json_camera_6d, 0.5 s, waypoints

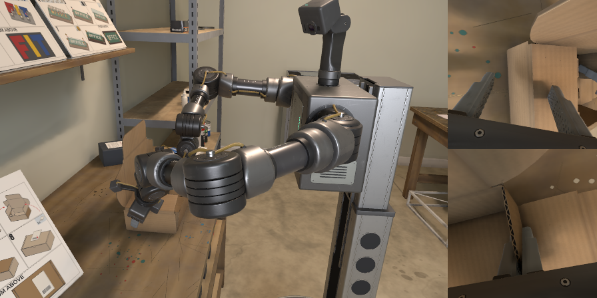R -230 155 1295, -51 79 35, 12 -34 93, 3. L -240 184 1023, -31 50 81, 35 -73 59, 70. Base. Camera 1437, 3 -94 -35
{"right": {"position": [-0.230, 0.155, 1.295], "rotation": [-0.854, -0.514, -0.077, 0.120, -0.339, 0.933], "gripper": 0.003}, "left": {"position": [-0.240, 0.184, 1.023], "rotation": [-0.883, -0.467, -0.054, 0.350, -0.731, 0.586], "gripper": 0.070}, "base": [0.000, 0.000, 0.000]}

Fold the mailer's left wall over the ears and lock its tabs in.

{"right": {"position": [-0.229, 0.158, 1.293], "rotation": [-0.855, -0.513, -0.080, 0.115, -0.338, 0.934], "gripper": 0.000}, "left": {"position": [-0.239, 0.187, 1.021], "rotation": [-0.883, -0.465, -0.061, 0.344, -0.731, 0.589], "gripper": 0.059}, "base": [0.000, 0.000, 0.002]}
